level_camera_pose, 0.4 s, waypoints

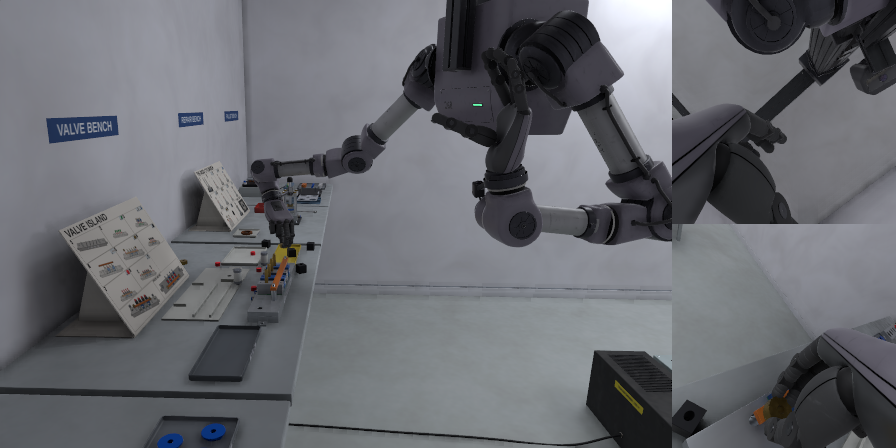R -160 426 1470, 0 100 0, 50 0 -86, 18, tips 15 29 124, 22 62 125, 5 62 125, -12 43 55, -28 40 51. L 195 -28 750, -78 -62 -4, -62 78 -4, 96, tips 15 12 123, 26 -105 124, 5 -106 125, -16 -106 122, -40 -102 103. Base. Camera 545, 0 24 97, 100 -1 0
R460607618500600500550500414018t500500500i500500500m500500500r500500500l500500500 L549493438422438496438578496096t500500500i500500500m500500500r500500500l500500500 B500500500

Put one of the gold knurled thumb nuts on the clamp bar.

R461609614500600500557500418003t501519494i499492497m500489495l500499501 L549493438422438496438578497096
